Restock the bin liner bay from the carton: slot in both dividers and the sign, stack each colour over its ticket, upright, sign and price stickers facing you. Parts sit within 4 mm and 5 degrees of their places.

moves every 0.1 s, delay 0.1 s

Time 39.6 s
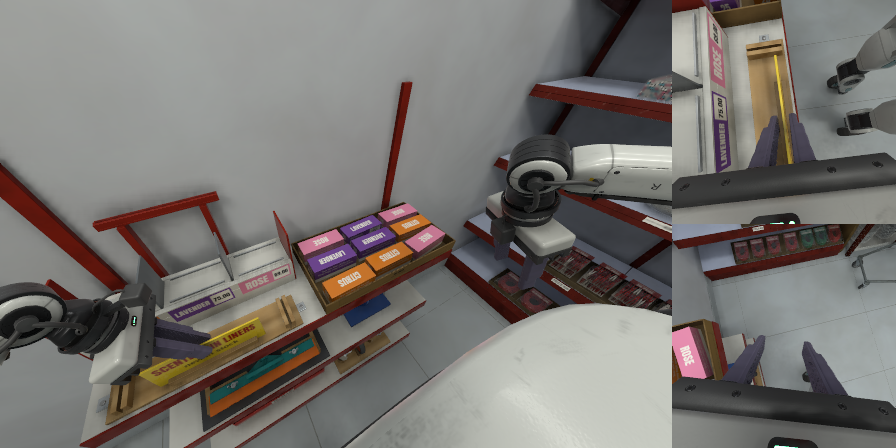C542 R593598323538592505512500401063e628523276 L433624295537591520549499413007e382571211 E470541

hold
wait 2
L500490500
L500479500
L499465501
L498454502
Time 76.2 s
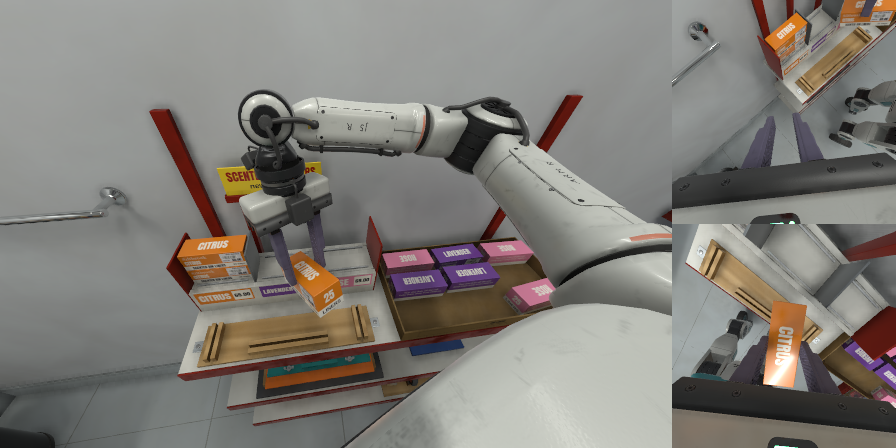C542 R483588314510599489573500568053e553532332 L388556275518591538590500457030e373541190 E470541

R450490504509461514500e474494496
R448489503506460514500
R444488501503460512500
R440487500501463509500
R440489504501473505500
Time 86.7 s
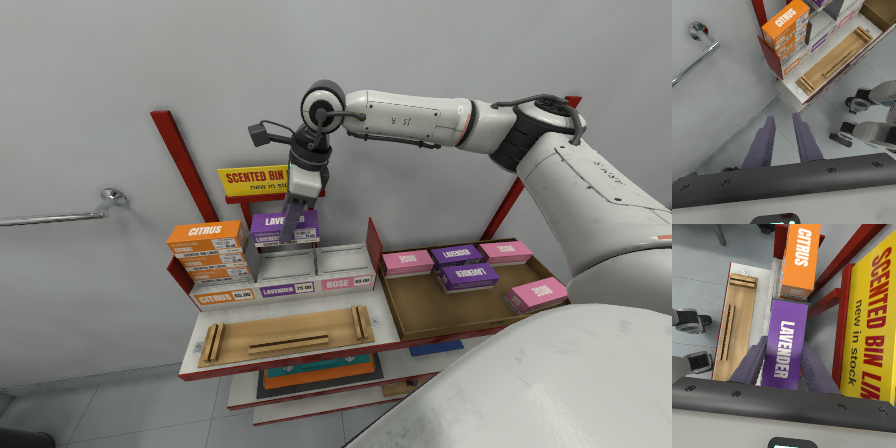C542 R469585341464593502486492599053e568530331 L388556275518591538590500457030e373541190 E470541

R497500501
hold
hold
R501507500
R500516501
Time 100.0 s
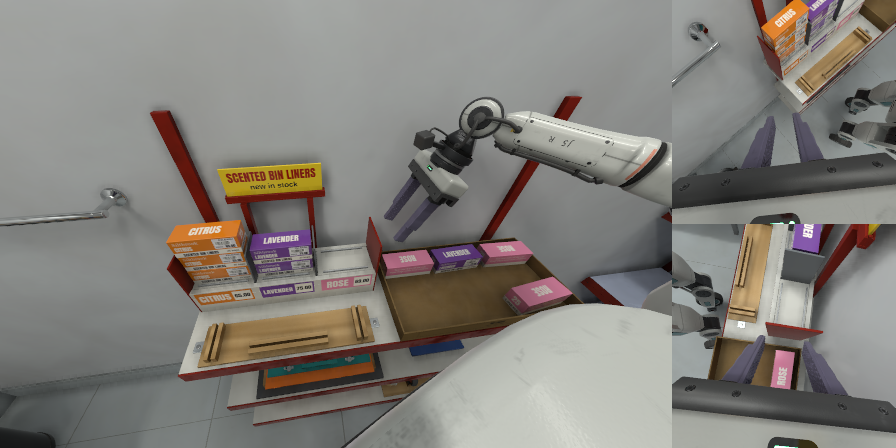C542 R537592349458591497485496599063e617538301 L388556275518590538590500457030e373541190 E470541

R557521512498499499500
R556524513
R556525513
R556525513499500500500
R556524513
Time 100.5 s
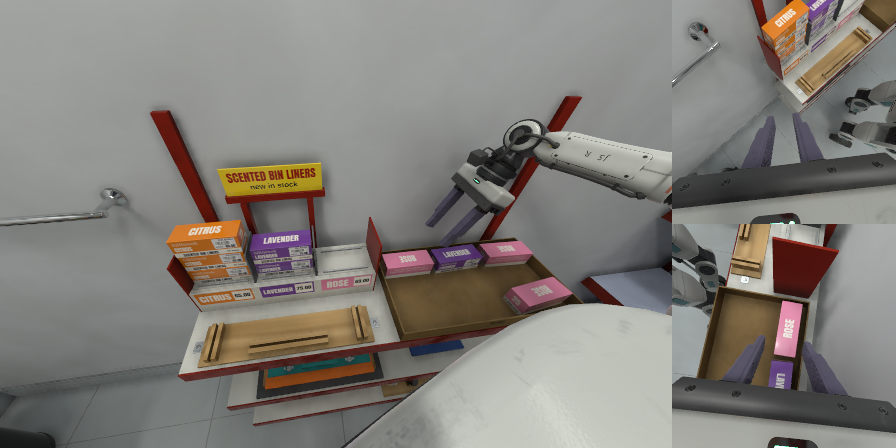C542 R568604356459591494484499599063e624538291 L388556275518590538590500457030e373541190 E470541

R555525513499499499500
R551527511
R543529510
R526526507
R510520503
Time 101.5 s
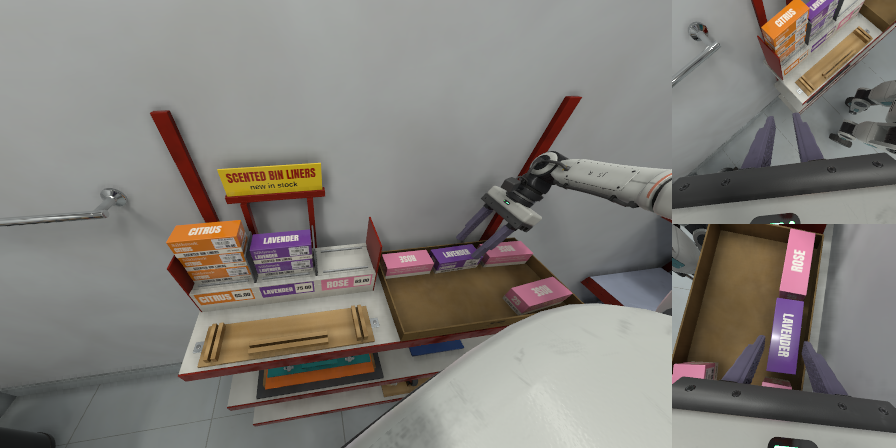C542 R595623363459591493483500599063e621540296 L388556275518591538590500457030e373541190 E470541

R490513499
R487523498
R486529498
R489524498
R494514499501500501500
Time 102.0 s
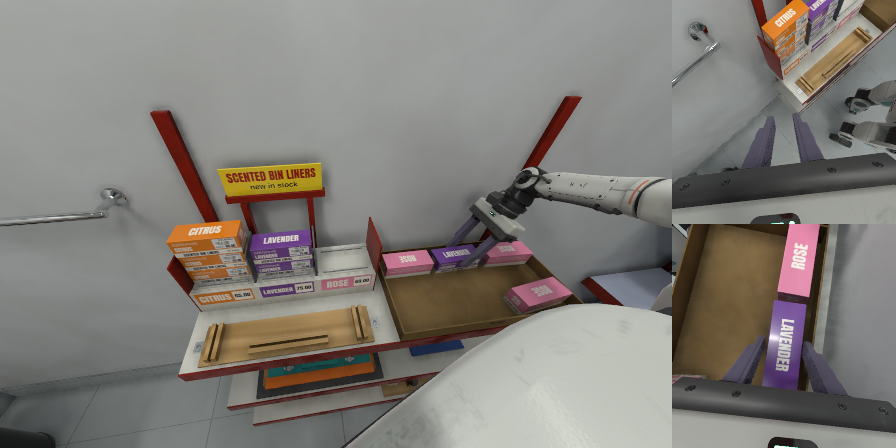C542 R590633362459591492483500598063e619541298 L388556275518591538590500457030e373541190 E470541

R498505500
R499501500500500500500
hold
R500500500500500500485
hold
hold
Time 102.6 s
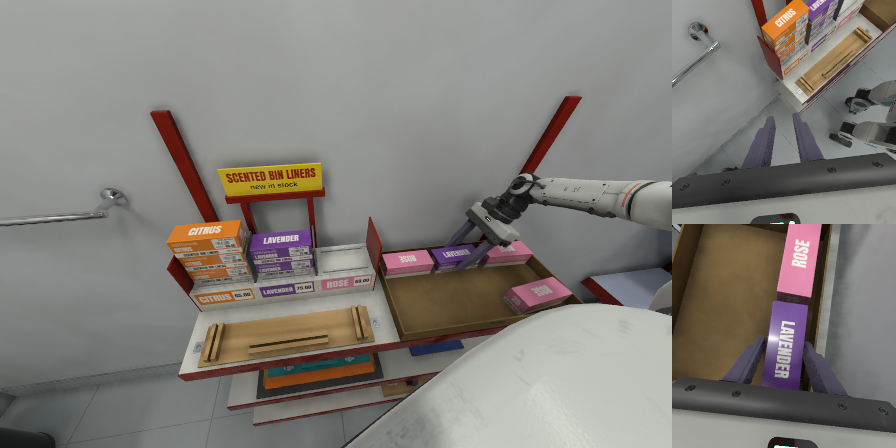C542 R589635362459591493483500598063e619542299 L388556275518591538590500457030e373541190 E470541

hold
hold
hold
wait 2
R501492500
R502481500
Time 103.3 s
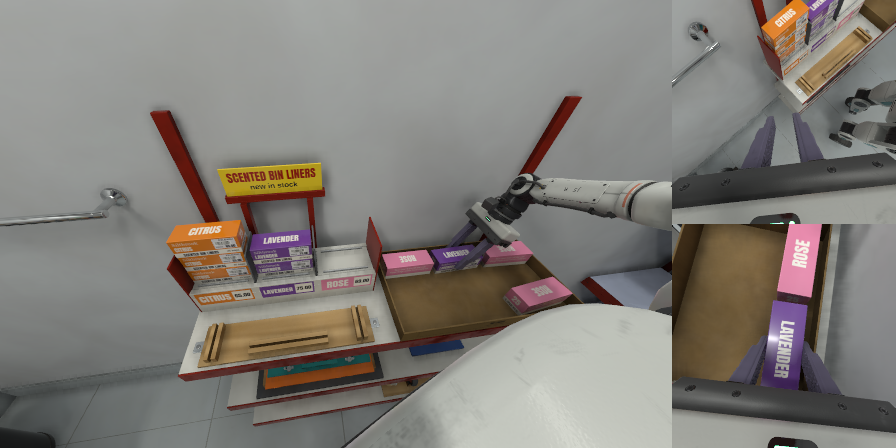C542 R589635362459591493483500598053e619542299 L388556275518591538590500457030e373541190 E470541

R501464499
R497451498
R487445497
R475446494
R463454491
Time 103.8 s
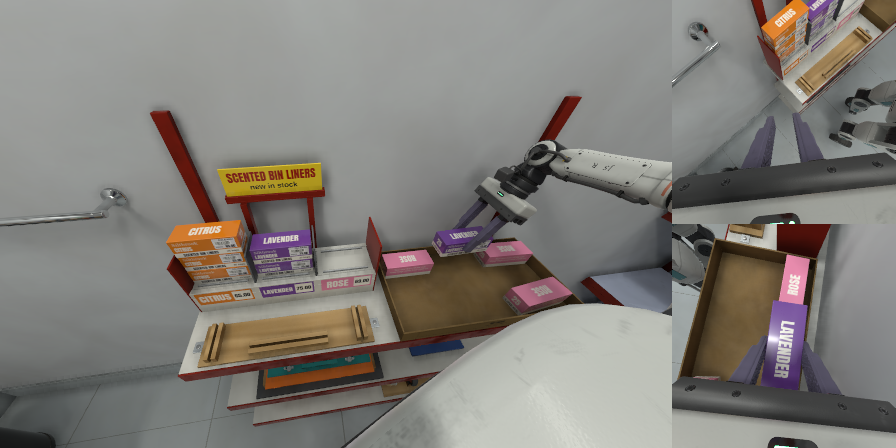C542 R585612361459591494483499599053e623538292 L388556275518591538590500457030e373541190 E470541

R454462489
R450466487500500500500
R447468487
R446471487500501501500
R444474488
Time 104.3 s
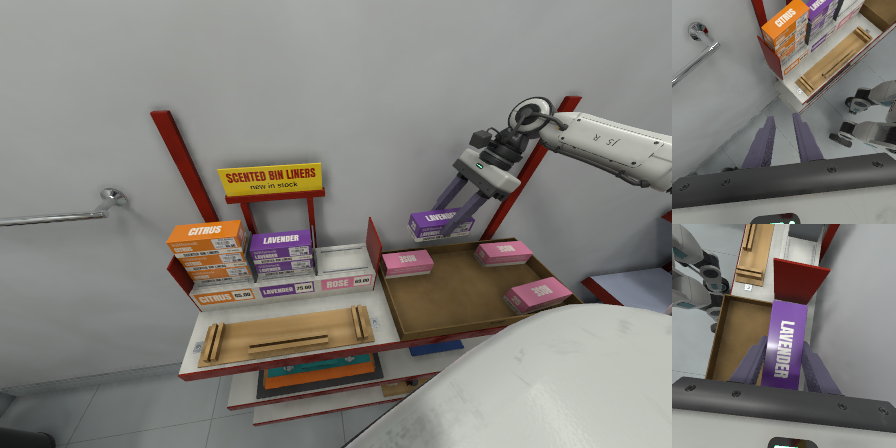C542 R560592354460591494483499599053e623537292 L388556275518591538590500457030e373541190 E470541

R442480489500501501500
R440486490
R439492491501500501500e479500528 Le499500500
R439497492e475499529
R438499492501501501500e470499531 Le499500499
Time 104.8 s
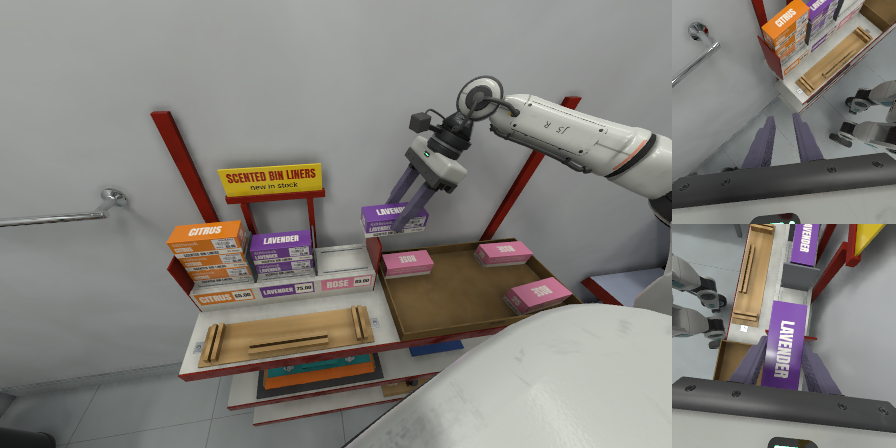C542 R528585348459591495484498599053e614539304 L388556275518591538590500457030e373541190 E470541

R438501492e466499531
R438500492
R438500492500501501500
R438501493
R439502494
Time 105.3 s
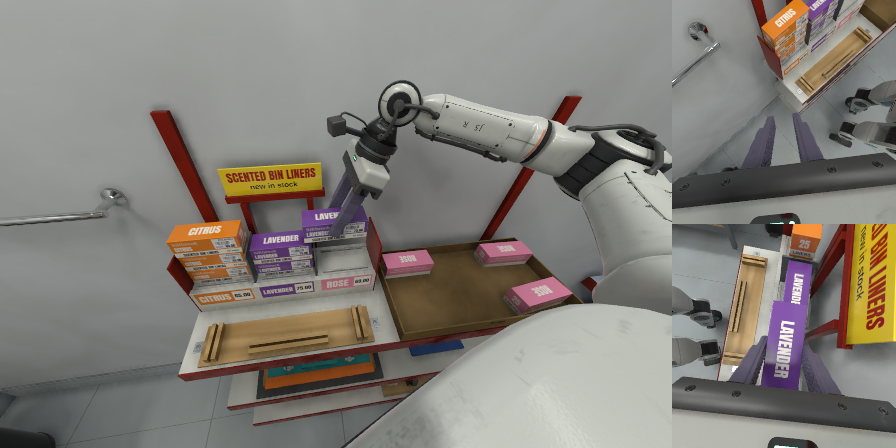C542 R494585344459591496486498599053e594538322 L388556275518591538590500457030e373540190 E470541

R443502495501500501500
R450502497
R464501500
R477501501e479495504
R489500501e490497502
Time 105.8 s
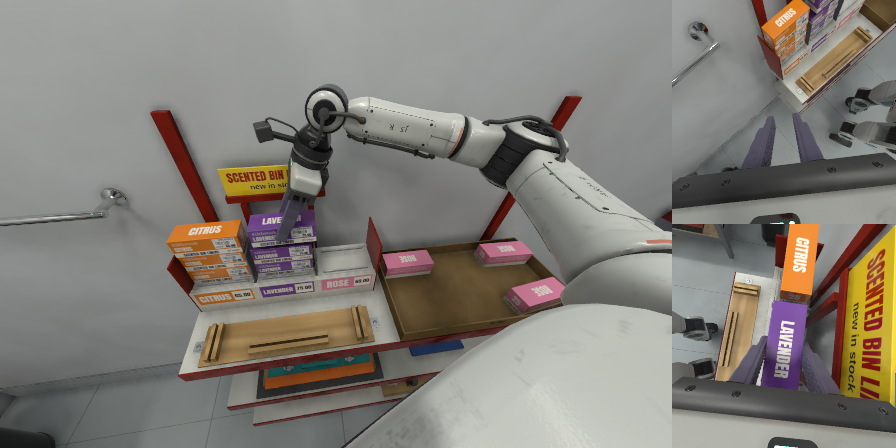C542 R468586342459591497486497599053e570538331 L388556275518591538590500457030e373540190 E470541

Re499499500 Le500500499
hold
hold
hold
R500500500
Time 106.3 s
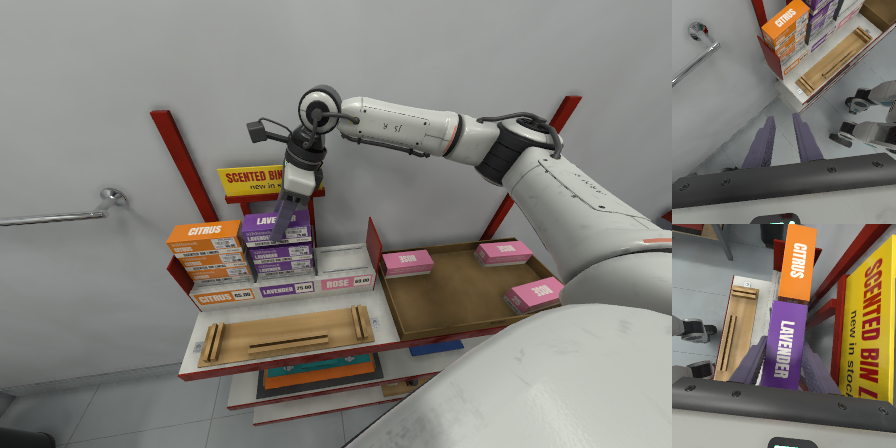C542 R466586342458591497486497599053e567537331 L388556275518591538590500457030e373540189 E470541

R499503501
R498507503
R498509504
R498509503
R499507502500501500523
hold
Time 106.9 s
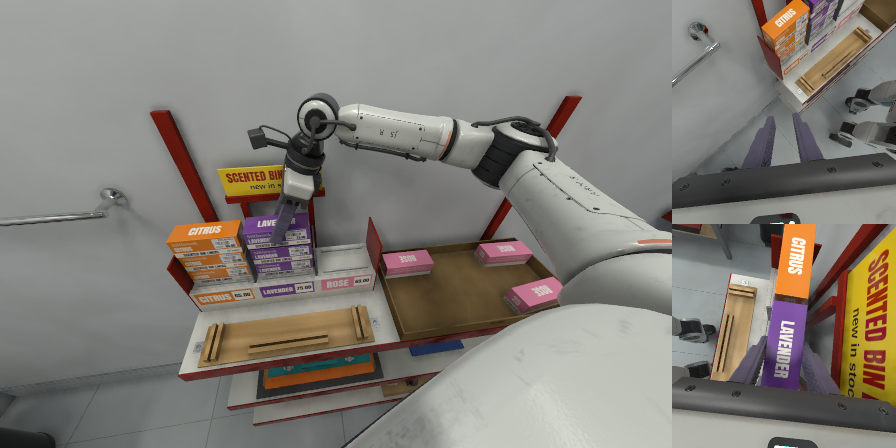C542 R465589343458591497486497599053e566538331 L388556275518591538590500457030e373540190 E470541

R500500501500500500500
hold
hold
hold
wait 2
R500491499
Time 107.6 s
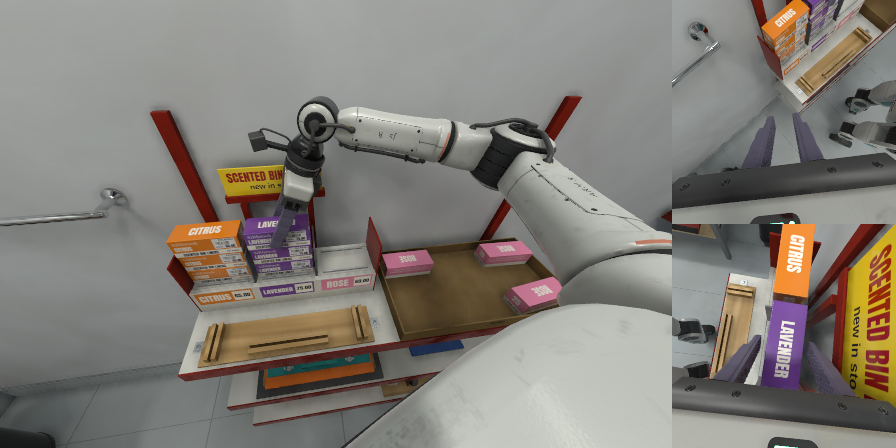C542 R465590344458591497486497599076e566538331 L388556275518591538590500457030e373540190 E470541

R501481499
R502469498
R507463497500501500486
R523468492500505500500
R542479489500510500500
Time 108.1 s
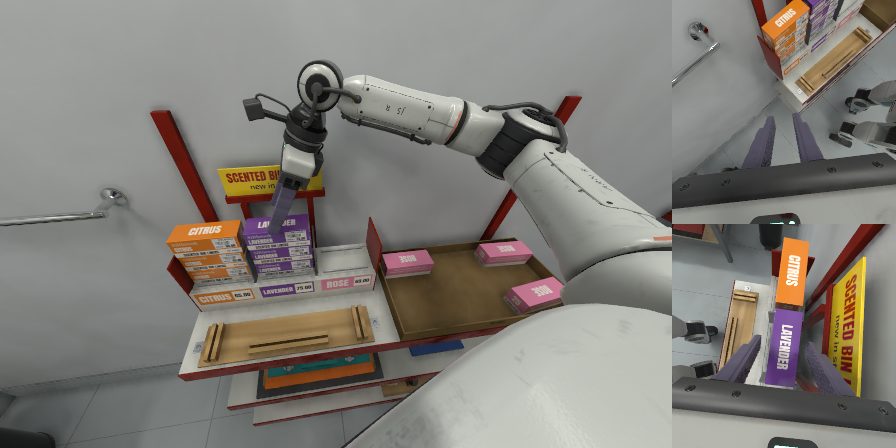C542 R468576342458591498488497599076e567534331 L388556275518591538590500457030e373540190 E470541

R557491490499517499500
R564499494498524497500
R567502497498532495500
R568502497497538494500
R570502496496541493500
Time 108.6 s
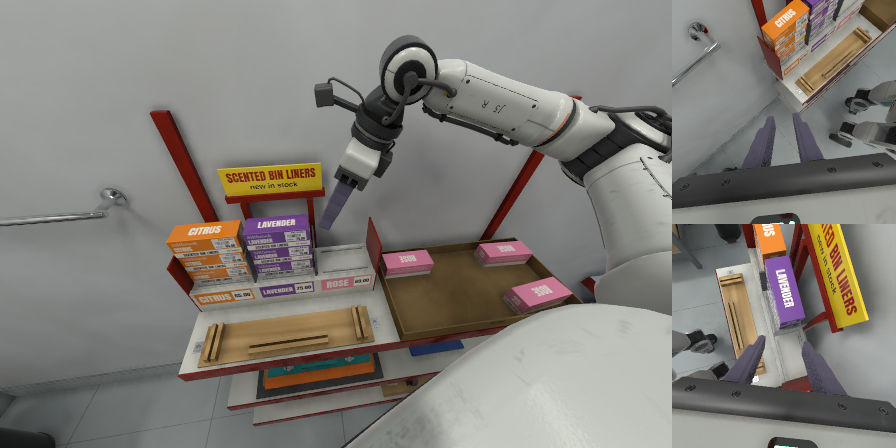C542 R500573339465593514531497595062e593532322 L388556275518590538590500457030e373540190 E470541

R571503496494542492500
R570505496493542493500
R569508495493542495500
R568513494495542497500
R567519494497542498500
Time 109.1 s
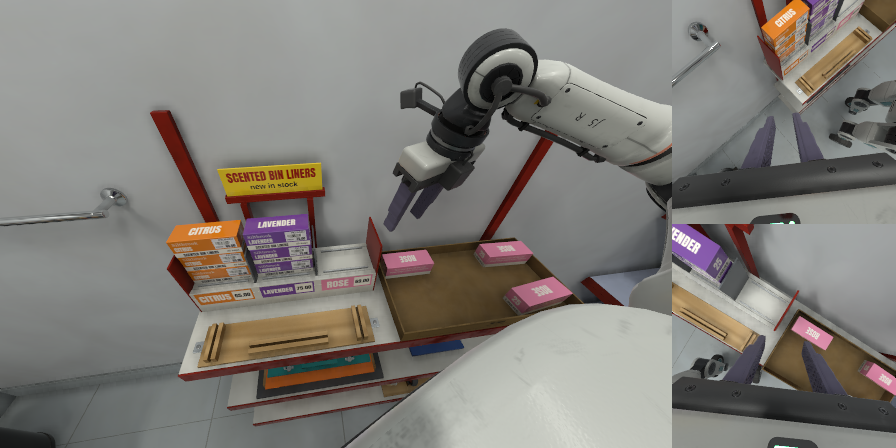C542 R537575336489597522589499546062e612534307 L388556275518590538590500457030e373540189 E470541

R565524495499542499500
R563527496502542499500e526513453 Le501500500
R562528497504541499500
R562528497506541498500
R562528496507541496500e512505457 Le501500500
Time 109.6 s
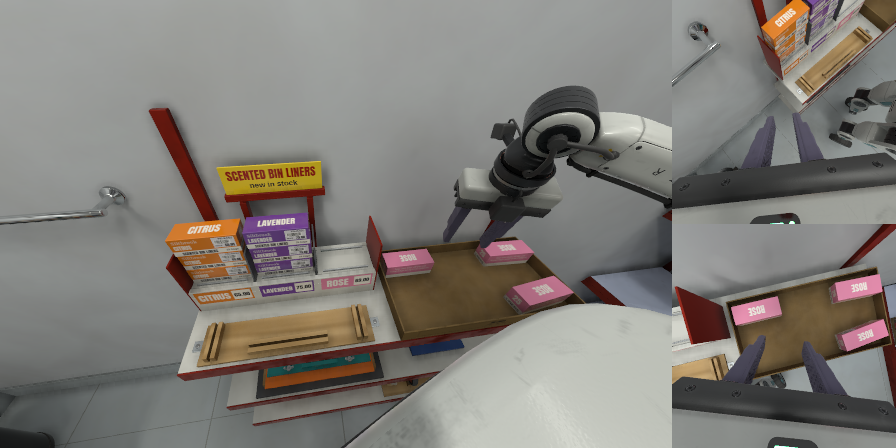C542 R572588334509596525595500469062e628539282 L388555275518591538590500457030e373540189 E470541

R562528495507540495500e507505465
R562528495506539495500
R562529494505538495500
R561529493503532496500
R559528494501525497500e501501482
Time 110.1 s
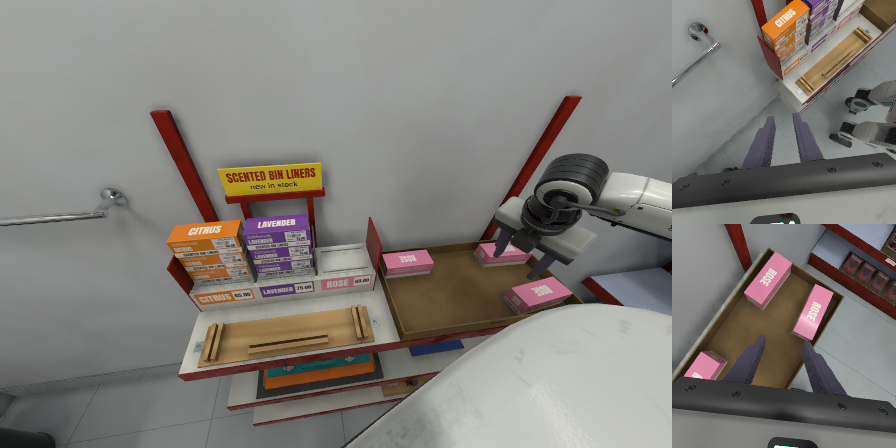C542 R606605332534592519550500413062e632541263 L388556275518590538590500457030e373540189 E470541

R555530494500517498500
R547531496501509499500 Le500503502
R529528497
R511521499500500500500
R502511501500500500500
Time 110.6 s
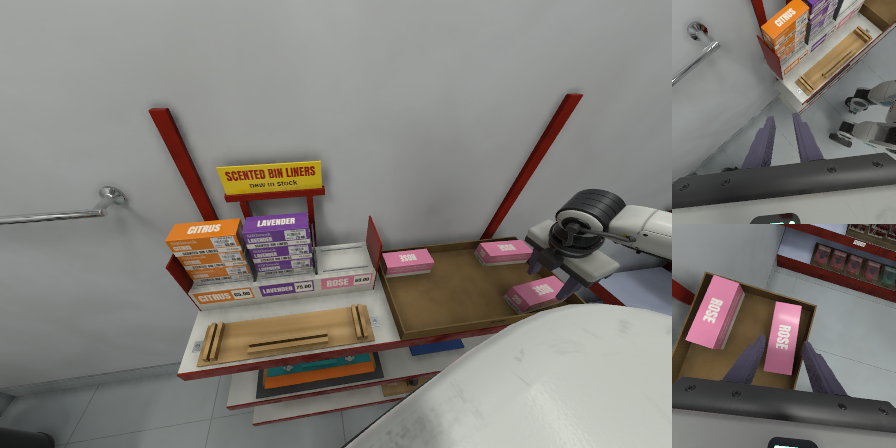C542 R629620329539591512529500404062e633541254 L388555275518591538590500457030e373540190 E470541

R500504501
hold
hold
R501505502500501500500
R503513503501503500500
R508523504
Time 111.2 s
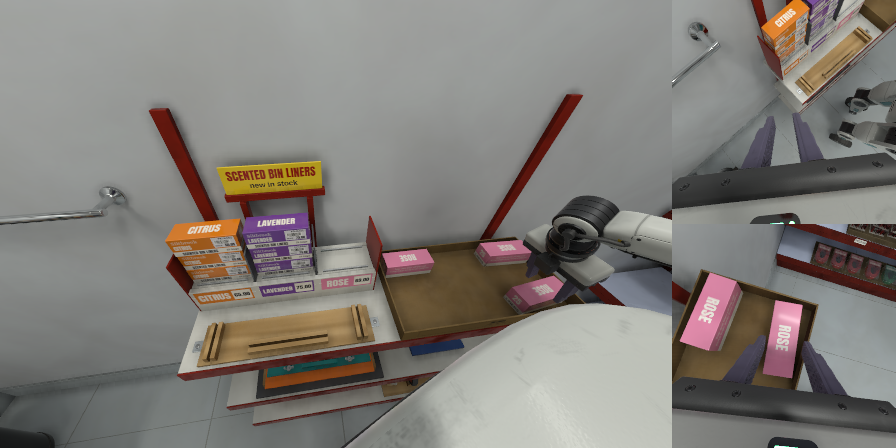C542 R629623330539591512528500404062e633541256 L388555275518591538590500457030e373540190 E470541

R512529504500501501500
R510523503
R506513502
R503505500
hold
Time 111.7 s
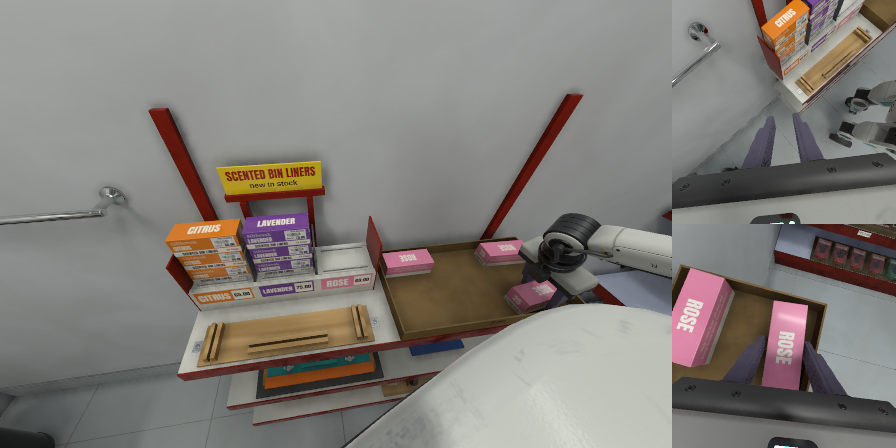C542 R634634331539591511526500403062e632541260 L388555275518591538590500457030e373540190 E470541

R500500500
R499500500500500500486
hold
R500500500
hold
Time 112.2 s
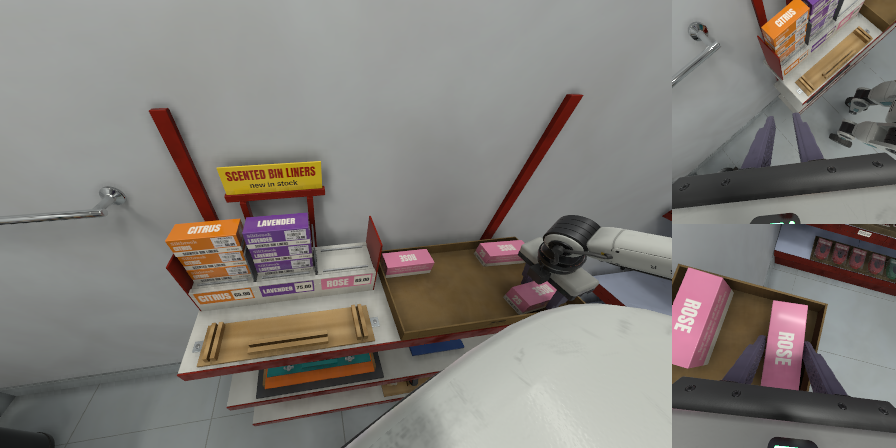C542 R634634331539591511526501403060e632541260 L388555275518591538590500457030e373540190 E470541

hold
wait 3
R501492499
R502481499499500499500
R500464499
R495450500500498500500e500499485
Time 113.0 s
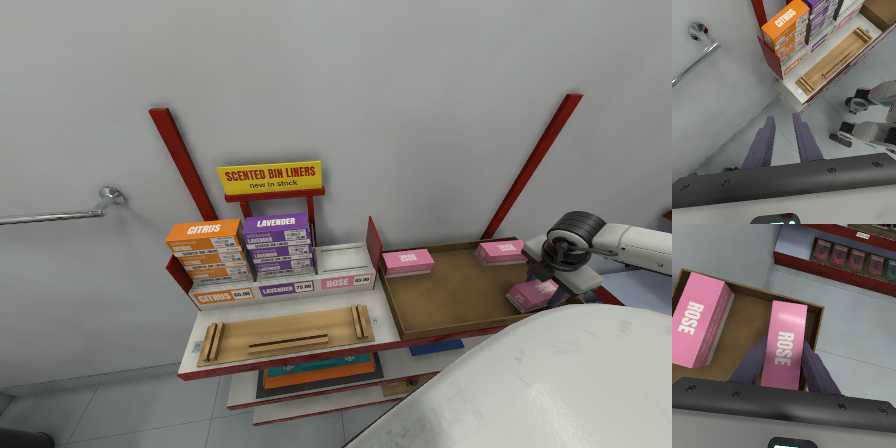C542 R635630331539591511526500403053e632540259 L388555275518591538590500457030e373540190 E470541

R481446503500489500500e500500486
R467451507500478500500e500497490
R456464509500468499500e500498491 Le500503502
R450476510500462500500
R447482511500459500500
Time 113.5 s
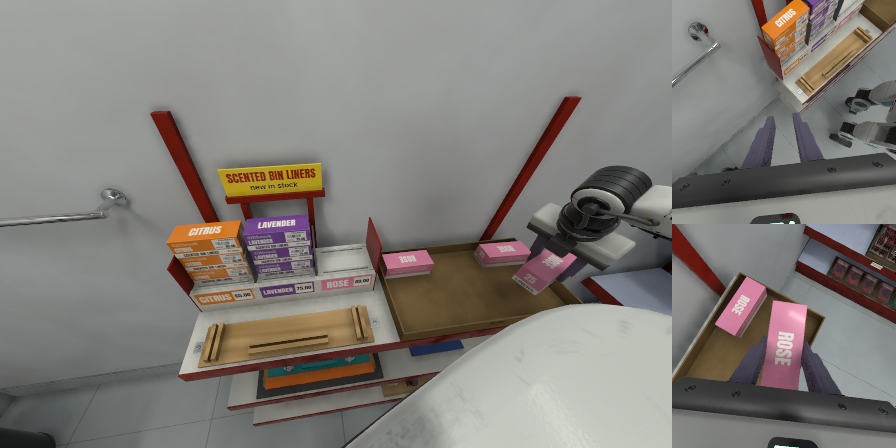C542 R622606333535591522554500416053e633540252 L388556275518591538590500457030e373541189 E470541

R447484510499458500500e500500500
R447485509499458501500e500501503
R446485509500459501500e501501505
R446485508500459501500e500503512
R446484507500458501500e500504517
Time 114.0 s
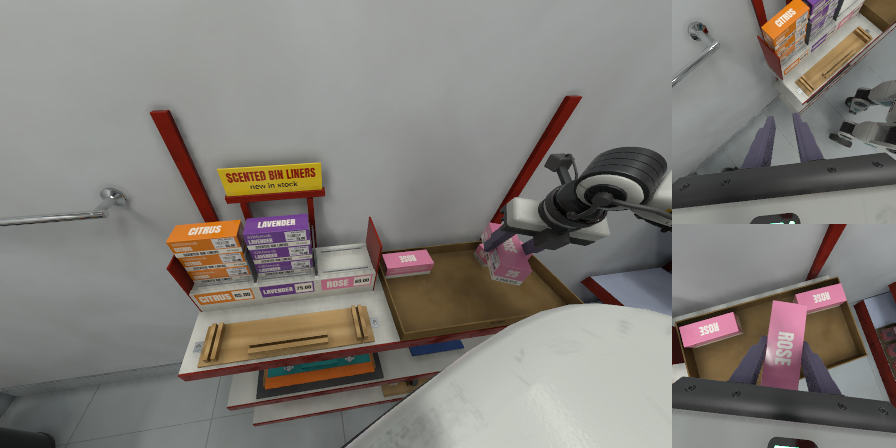C542 R593597338510591539597499477053e633539252 L388556275518591538590500457030e373541190 E470541

R446485506500458500500e500502523
R446485505500459500500e499501529
R447485505500459501500e497500534
R448486505500458501500e494499539
R448489505500458500500e490498546
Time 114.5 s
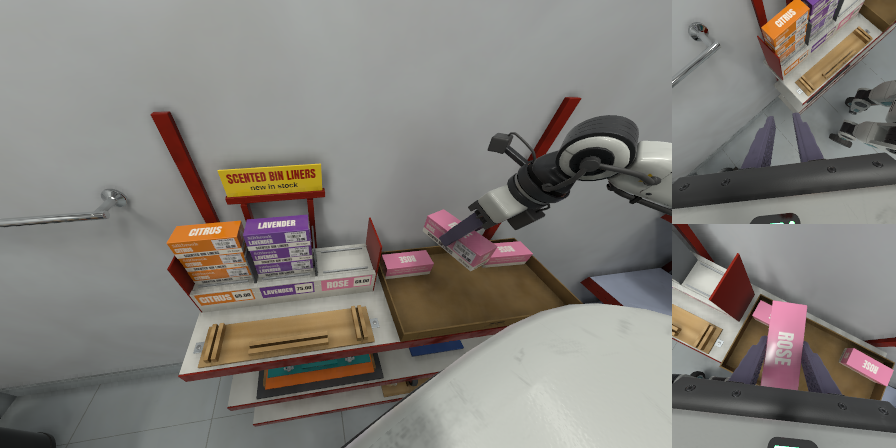C542 R563589341478591535585500553053e632541267 L388556275518591538590500457030e373541190 E470541

R447491506500459500500e484496551
R448495506500459500500
R448497507501459500500
R445499508501462501500
R441501509500467501500
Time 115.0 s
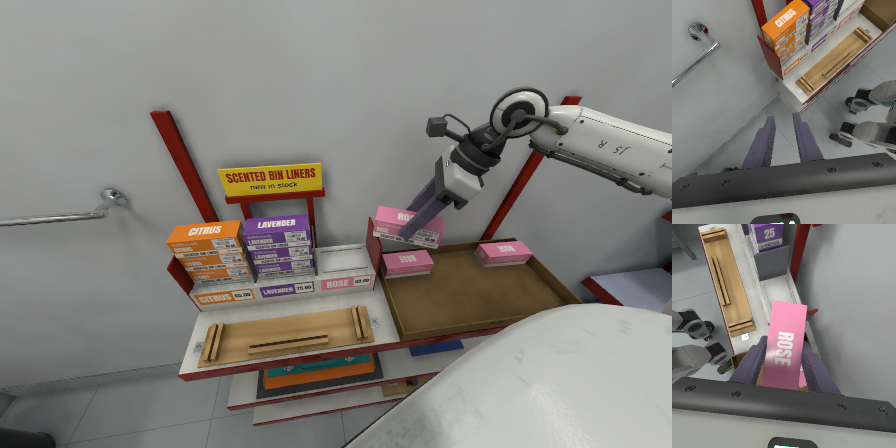C542 R535585344461592509523501597053e621538295 L388556275518591538590500457030e373541190 E470541

R443503508500478500500
R449503506501488500500
R462501503
R475501501501499501500
R488500501
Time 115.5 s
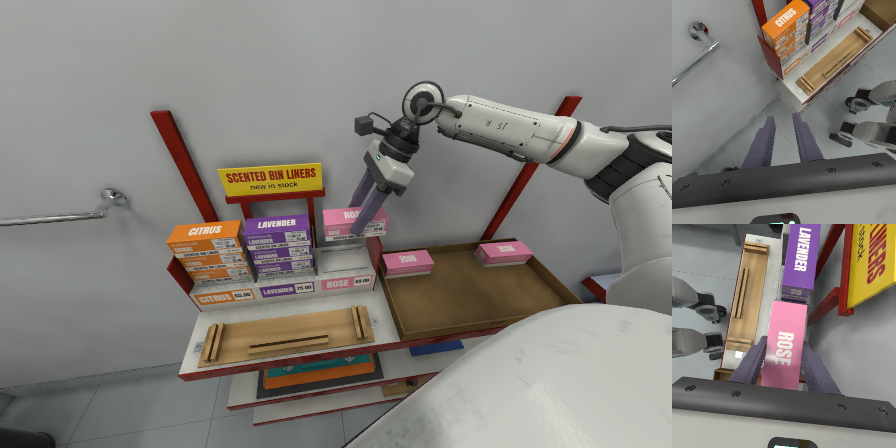C542 R507586347460591493486501599053e600536318 L388556275518591538590500457030e373541190 E470541

hold
hold
hold
hold
hold
R500507500
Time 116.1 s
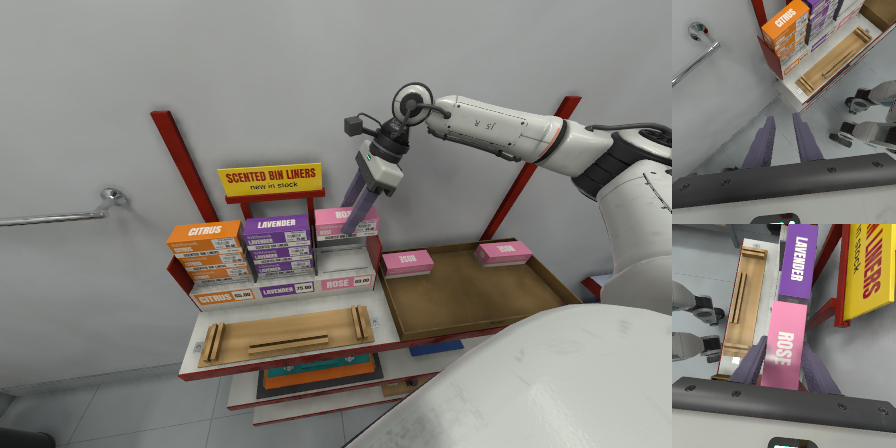C542 R504586348459591494486500599053e598536319 L388556275518591538590500457030e373541190 E470541

R500516500
R500528501e502505498
R500537502e502506499
R500541501
R500540501
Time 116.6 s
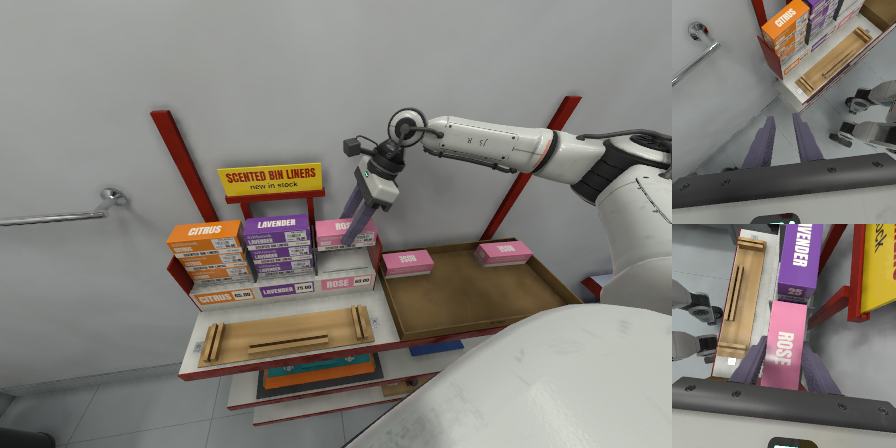C542 R504597348459591494486500599053e599538319 L388556275518591538590500457030e373541190 E470541

R499533501
R499524502
R500516502
R500511501500500501523
R500506500
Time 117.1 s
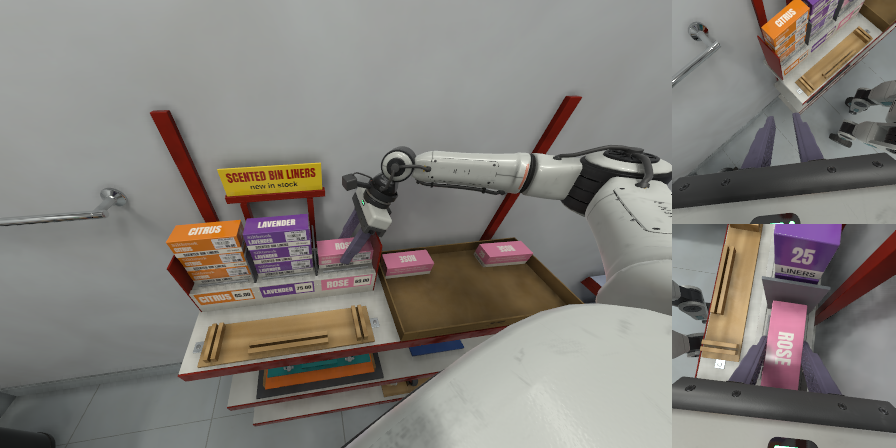C542 R504614349459591494486500599053e598543319 L388556275518591538590500457030e373541190 E470541

hold
hold
hold
hold
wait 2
R500491500
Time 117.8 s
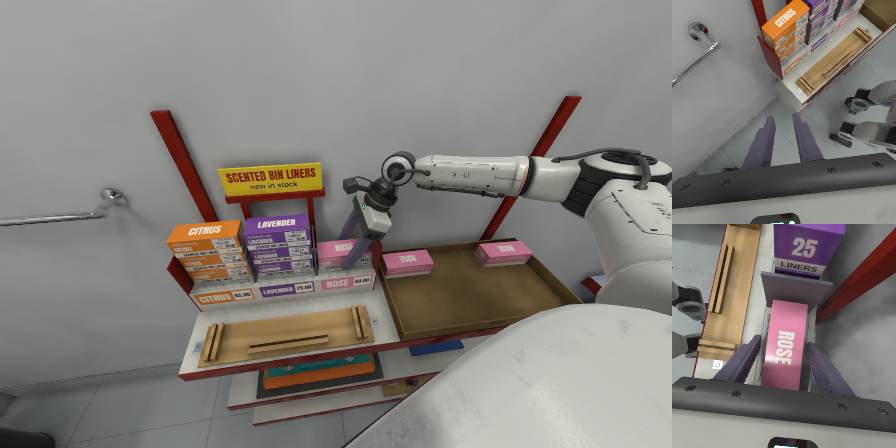C542 R504615349459591494486500599076e598544319 L388556275518591538590500457030e373541190 E470541

R500481500
R500469500
R500462499500502499500
R502458499500510499500
R506460499500520500500
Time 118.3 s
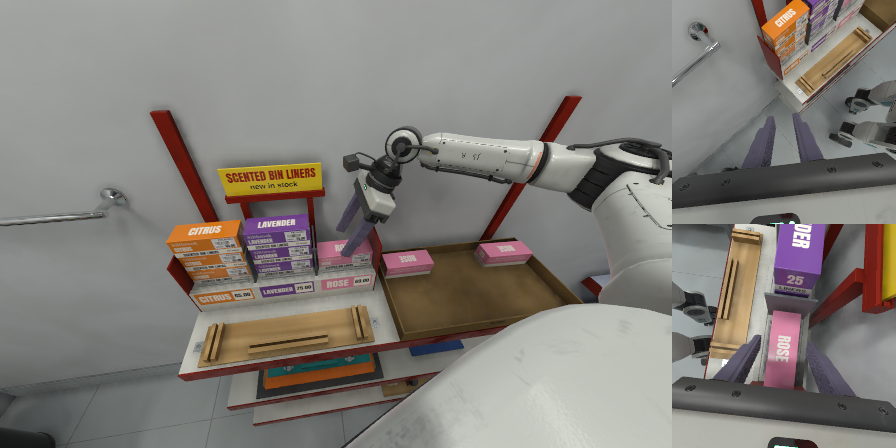C542 R504601349459591495489500599076e599541319 L388556275518591538590500457030e373541190 E470541

R511467499500530500500
R516476499500538499485
R521484500499541499500e513491488
R525489501499541499500
R527494503499541500500
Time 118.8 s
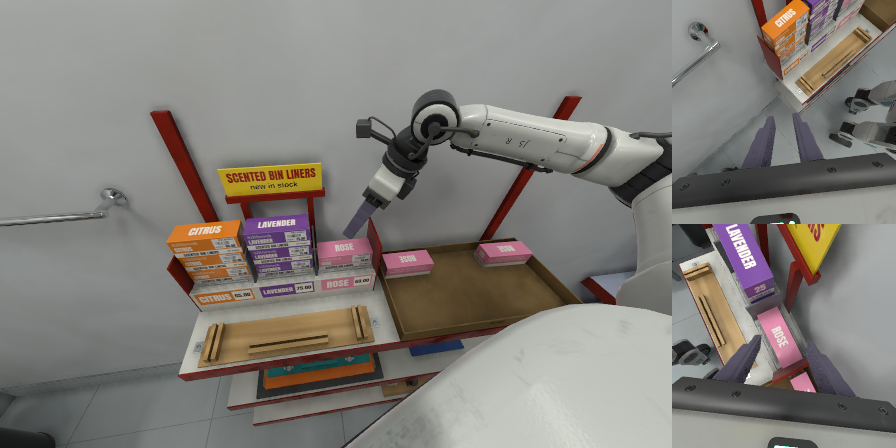C542 R512586348465592520550500587067e606536313 L388556275518591538590500457030e373541190 E470541

R529498504499542500500
R529501505499542499500
R529503506499542499500
R527507506499542500500
R526509505499541500500
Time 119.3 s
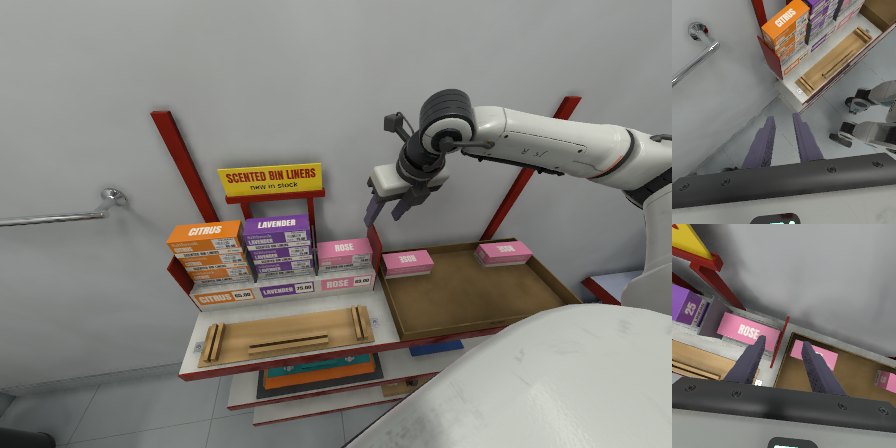C542 R528586351490592538597500526061e608535311 L388556275518591538590500457030e373541190 E470541

R525512504499541500500e489499509
R522514504499541500500e486497511
R520515504499542500500
R518518503499542500500
R516521502499541500500
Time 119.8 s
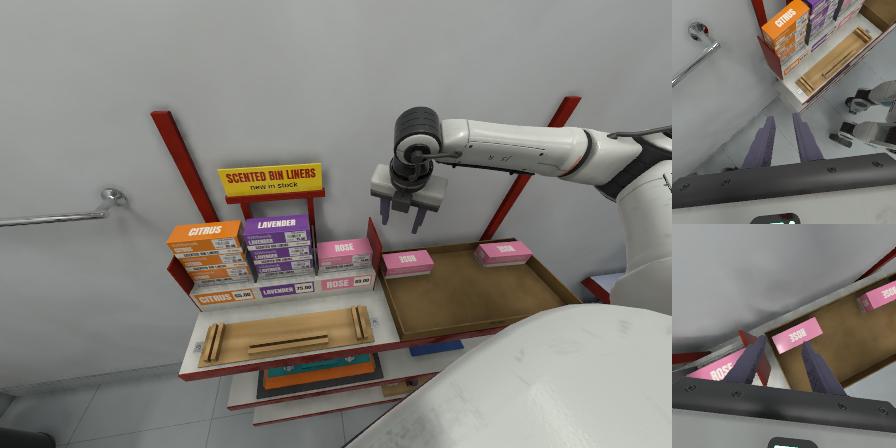C542 R540594353518593532587500451061e602535316 L388556275518591538590500457030e373541190 E470541

R514523503500541500500
R512526503500541500500
R510530503500540501500
R510539505500532501500e492509505
R509545506500523501500
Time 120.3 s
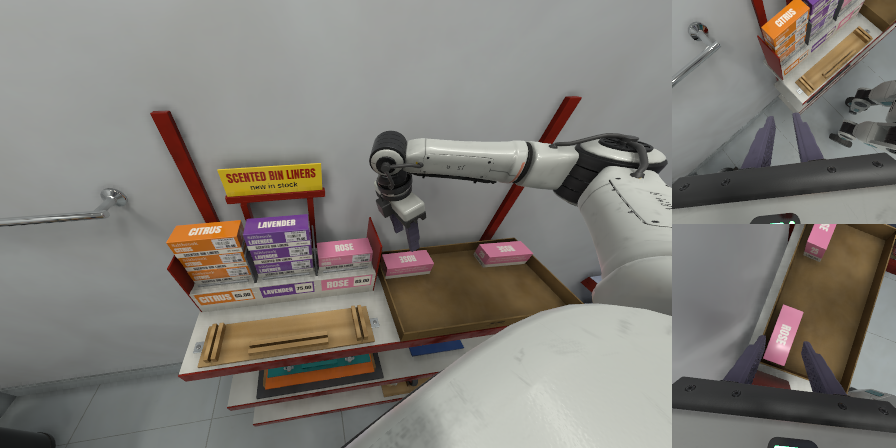C542 R547608355534593510529500404061e594540322 L388556275518591538590500457030e373541190 E470541

R506537505501512500500
R503525502
R501512500
hold
R500499500500500501500
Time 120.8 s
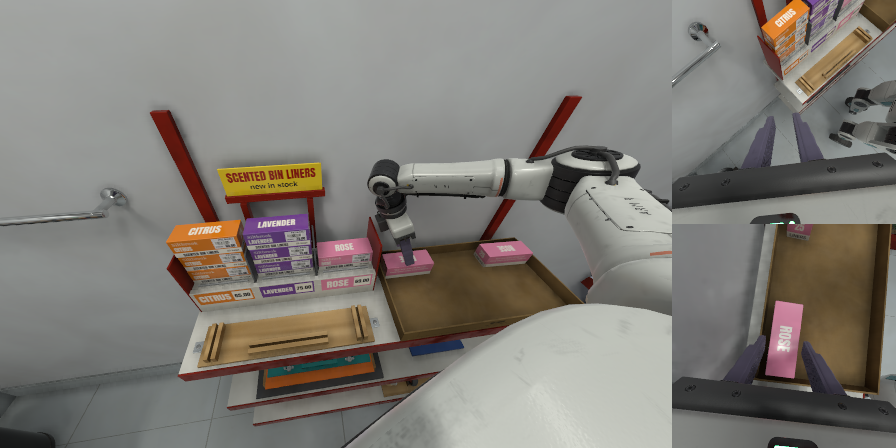C542 R549623357536593505514500401061e592544323 L388556275518591538590500457030e373541190 E470541

hold
R500501500
R501505500
R503512499
R507522500500500501500
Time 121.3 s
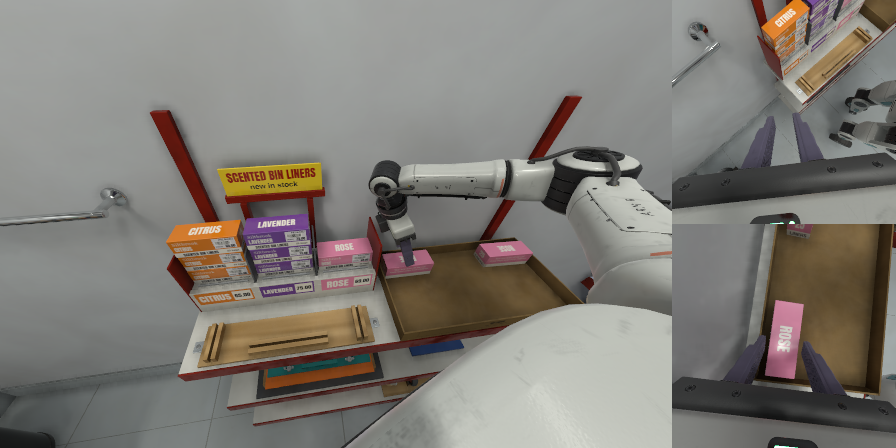C542 R550624357535593505514500401061e592544322 L388556275518591538590500457030e373541190 E470541

R511529501
R510524501
R505514501
R501506501
hold
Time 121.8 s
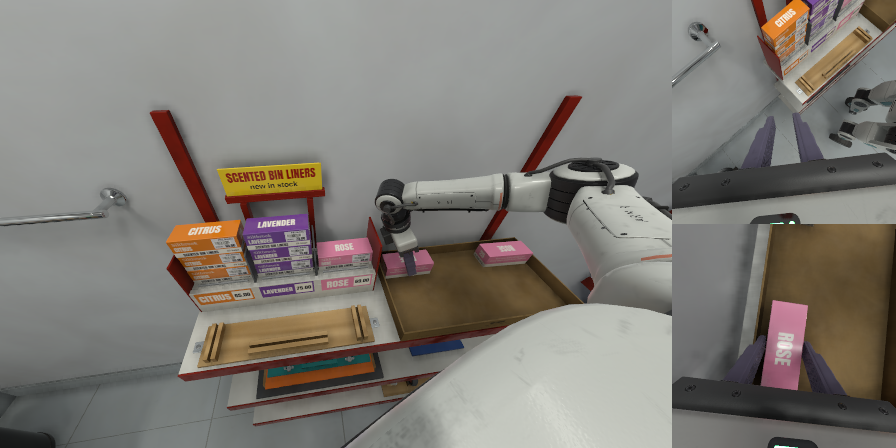C542 R554635357534594505514500401061e594548321 L388556275518591538590500457030e373541190 E470541

hold
R500500500500500500487
hold
hold
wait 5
R502490500500500499500
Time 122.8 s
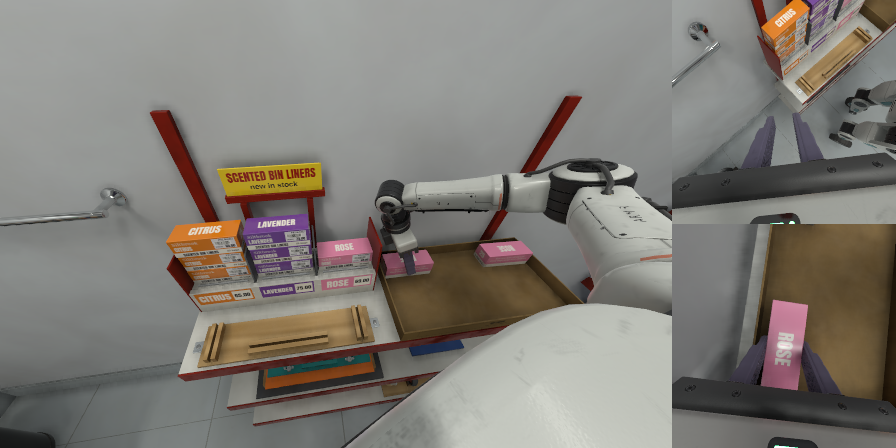C542 R554635357534594505514500401053e594548321 L388556275518591538590500457030e373541190 E470541

R503478501
R501461501500499499500
R500447500500495500500
R498445500500481500500
R498452499499467499500e517483490
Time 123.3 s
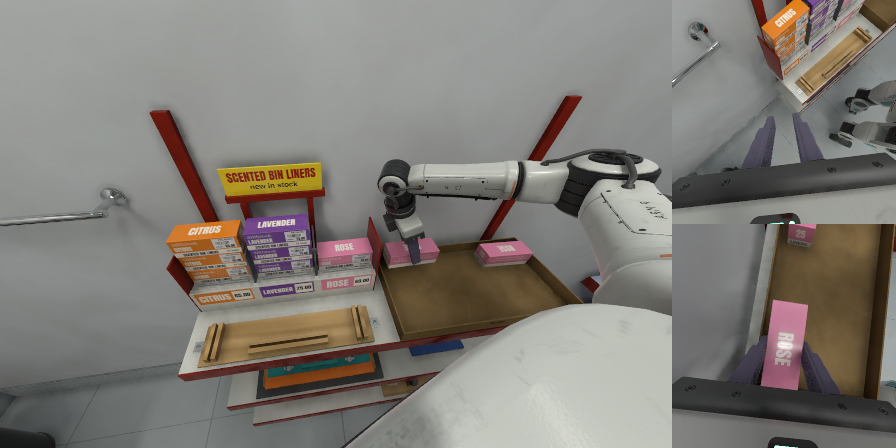C542 R554620357535594507517500402053e597543320 L388556275518591538590500457030e373541190 E470541

R497462499499460499500e519487486
R496469499500458500500e522492482
R495474499500457500500e523495480
R493475498500457500500e521496479
R490477497500457500500
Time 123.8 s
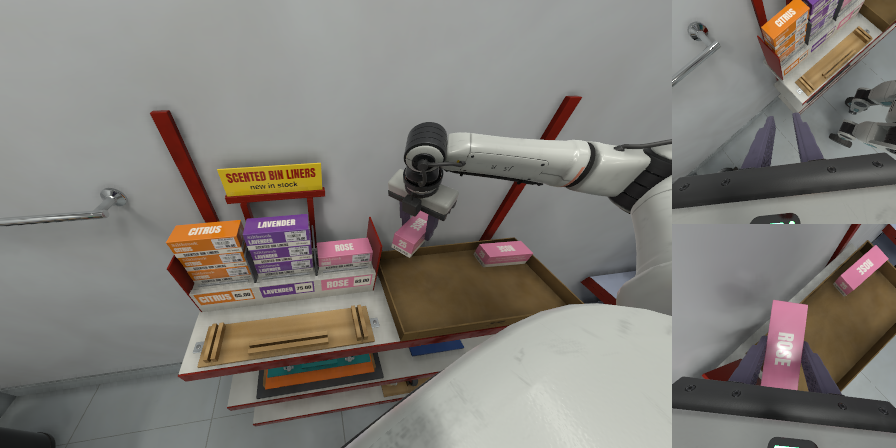C542 R552599357522593528578500438053e608537311 L388556275518591538590500457030e373541190 E470541

R487479496500457500500
R484482496500457499500
R482485495499457499500
R480488494499457500500
R479490495500457500500
